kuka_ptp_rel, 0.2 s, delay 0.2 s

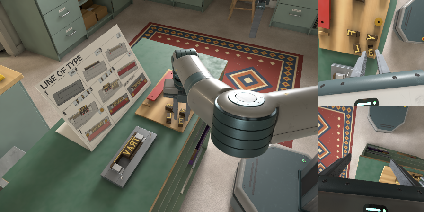R joints 121 42 -104 133 -68 81 -94, 425 -175 1095, 0 0 -100, 0 100 0, 128. L joints 98 41 -112 104 92 -72 166, 600 230 907, 0 0 -100, -97 -24 0, 29. Torso joints 716. Camera 450 789 1604, 27 -62 -74, -93 -37 -3

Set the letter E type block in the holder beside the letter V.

L: PTP_REL {A1 -0.46, A2 -0.11, A3 -0.13, A4 -0.15, A5 -0.39, A6 0.36, A7 0.07}
